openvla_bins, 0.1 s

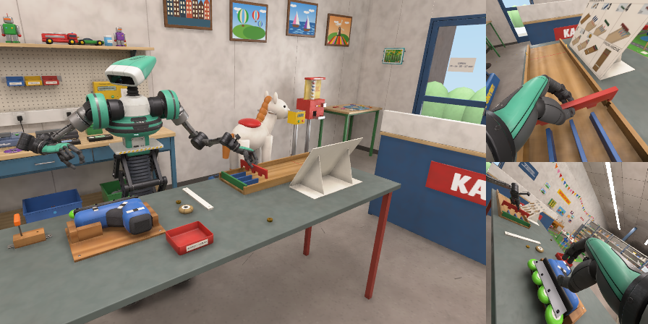R -726 7 1326, 57 78 25, 82 -54 -20, 33, tips 15 23 124, 24 71 125, 6 71 125, -10 40 66, -21 39 60. L 61 20 1760, 35 93 -10, -82 25 -52, 7, tips 16 -35 125, 24 -57 125, 7 -57 125, -10 -43 56, -22 -42 51. Base. Camera 697, 2 -94 -33

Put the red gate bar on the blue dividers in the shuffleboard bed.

128 128 128 128 128 128 89 128 128 128 128 128 128 128 128 128 128 128 128 128 128 128 128 130 128 128 129 126 0 128 128 128 128 128 128 128 128 128 128 128 128 128 128 128 128 128 128
